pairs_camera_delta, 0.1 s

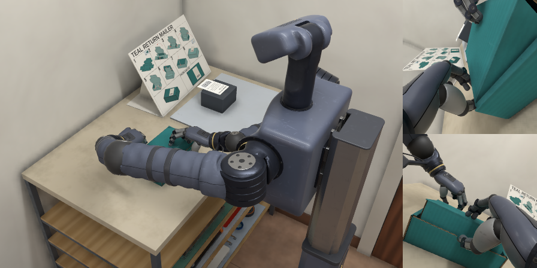R -82 53 1615, -63 51 59, -65 -76 -4, 43, tips 16 21 123, 24 77 126, 7 80 125, -10 41 61, -21 40 55. L -240 57 1675, -7 40 91, -65 68 -34, 23, tips 15 -28 125, 24 -66 125, 6 -66 125, -10 -40 66, -21 -39 60. Base. Camera 1980, 0 -77 -64

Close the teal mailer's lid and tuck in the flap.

R: position x=+5 y=+11 z=+5 rotation rx=-2.0 ry=+1.9 rz=-2.3 grip=+1 thumb thumb_x=+0 thumb_y=-2 thumb_z=+0 index index_x=+0 index_y=+1 index_z=-1 middle middle_x=+0 middle_y=-1 middle_z=-1 ring ring_x=+0 ring_y=+0 ring_z=+0 little little_x=+0 little_y=+0 little_z=+0 | L: position x=+0 y=+0 z=+0 rotation rx=+0.1 ry=+0.0 rz=+0.1 thumb thumb_x=+0 thumb_y=+0 thumb_z=+1 index index_x=-1 index_y=+0 index_z=+0 ring ring_x=+0 ring_y=+0 ring_z=+0 little little_x=+0 little_y=+0 little_z=+0 | base forward=+0 left=+0 turn_left=+0.0
